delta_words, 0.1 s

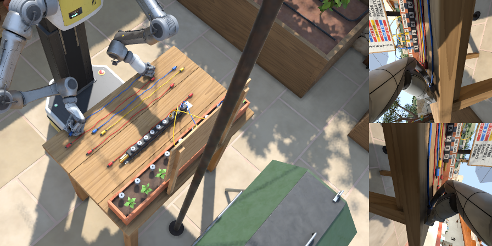R -361 1701 807, -39 57 -72, 88 0 -48, 0, tips 18 41 122, 19 64 123, 7 47 69, -11 45 61. L 18 1701 1219, 70 57 43, -53 0 85, 0, tips 18 -39 122, 19 -62 123, 7 -47 72, -11 -44 64. Base. Camera 1708, 10 88 47, 99 -11 0

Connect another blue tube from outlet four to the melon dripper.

R left 1 down 3 tipaway 0t503528486i505475485m500501499r500501499 L down 3 tipaway 0t504471486i505524486m500500497r500499497 B500500500
